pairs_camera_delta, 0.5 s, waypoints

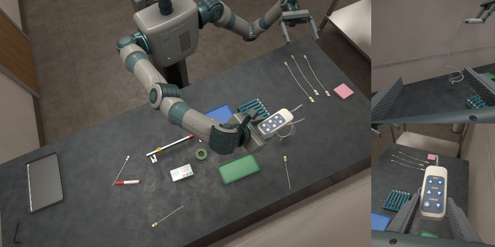R 286 13 808, 71 -12 70, 52 76 -40, 55. L 564 -407 1118, 8 93 -36, -100 9 1, 128. Base. Camera 1194, -10 -42 -90

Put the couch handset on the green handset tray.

R: position x=-10 y=+117 z=+175 rotation rx=-0.9 ry=+0.0 rz=+2.5 grip=-13 | L: position x=-1 y=+0 z=+0 rotation rx=+0.0 ry=+0.1 rz=+0.0 | base forward=+0 left=+0 turn_left=+0.0
